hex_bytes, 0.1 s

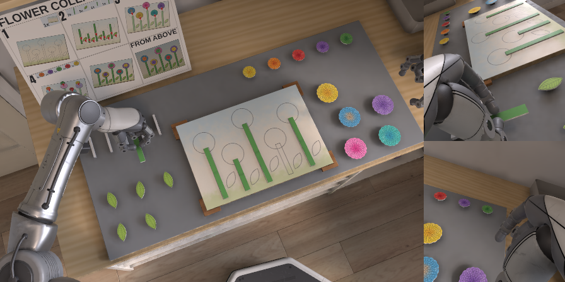R 469 930 445, -28 96 -5, -16 0 99, 40, tips 13 12 129, 16 89 130, 7 47 80, -11 44 72. L -190 1028 327, 11 96 -26, -91 -1 -41, 0, tips 18 -39 123, 19 -61 124, 7 -47 75, -11 -45 66. Base. Camera 1089, 0 95 31, 100 0 0

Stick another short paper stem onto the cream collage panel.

8008008008008008009CC800800800800800800800800800800800800881701826800800800FFF800800800800800800800800800800800800800800800
